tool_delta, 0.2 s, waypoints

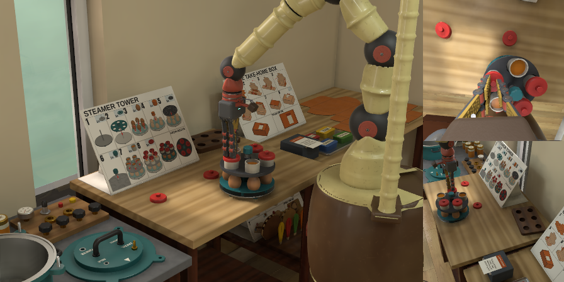R 69 777 1928, 0 100 0, 56 0 83, 14. Base. Camera 928, 0 36 93, 100 0 0

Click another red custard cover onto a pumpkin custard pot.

R499500505500500500493 B500500500
